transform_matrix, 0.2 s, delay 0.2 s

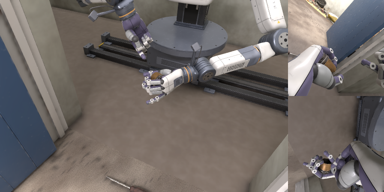R 526 -24 377, 42 69 -60, -69 -19 -70, 0, tips 21 44 80, 18 48 125, 6 44 75, -10 40 67, -22 38 60. L 549 -9 300, 7 -99 -16, -100 -7 0, 14, tips 15 -27 124, 22 -52 99, 3 -61 115, -12 -51 95, -37 -120 88. Base. Camera 1093 230 746, -68 -30 -67, -41 91 1
right matrix: 0.590 -0.692 0.417 0.526 -0.703 -0.185 0.687 -0.024 -0.398 -0.698 -0.595 0.377; gripper: 0.000; thumb: 0.021 0.044 0.080; index: 0.018 0.048 0.125; middle: 0.006 0.044 0.075; ring: -0.010 0.040 0.067; little: -0.022 0.038 0.060
left matrix: 0.013 -0.998 0.066 0.549 -0.158 -0.068 -0.985 -0.009 0.987 0.002 -0.159 0.300; gripper: 0.014; thumb: 0.015 -0.027 0.124; index: 0.022 -0.052 0.099; middle: 0.003 -0.061 0.115; ring: -0.012 -0.051 0.095; little: -0.037 -0.120 0.088
base: 0.000 0.000 0.000

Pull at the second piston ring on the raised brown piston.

right matrix: 0.767 -0.491 0.413 0.527 -0.613 -0.372 0.697 -0.002 -0.188 -0.788 -0.586 0.367; thumb: 0.021 0.044 0.081; index: 0.017 0.048 0.124; middle: 0.006 0.044 0.074
left matrix: 0.008 -0.998 0.067 0.548 -0.170 -0.068 -0.983 -0.010 0.985 -0.003 -0.170 0.300; gripper: 0.001; thumb: 0.014 -0.034 0.123; index: 0.022 -0.052 0.098; middle: 0.003 -0.060 0.115; ring: -0.011 -0.048 0.091
